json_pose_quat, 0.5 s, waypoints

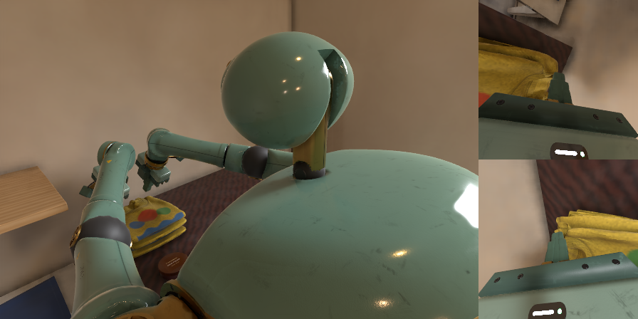R 755 -72 102, 56 10 -83, -81 -14 -56, 0. L 757 61 103, 59 11 -80, 79 14 60, 0. Base. Camera -72 265 487, 69 -64 -35, -70 -72 -6
{"right": {"position": [0.755, -0.072, 0.102], "rotation": [0.226, -0.730, 0.616, -0.190], "gripper": 0.000}, "left": {"position": [0.757, 0.061, 0.103], "rotation": [0.203, 0.609, 0.728, 0.242], "gripper": 0.000}, "base": [0.000, 0.000, 0.000]}

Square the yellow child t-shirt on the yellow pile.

{"right": {"position": [0.723, -0.072, 0.124], "rotation": [0.189, -0.733, 0.633, -0.162], "gripper": 0.055}, "left": {"position": [0.725, 0.060, 0.124], "rotation": [0.177, 0.631, 0.727, 0.204], "gripper": 0.052}}
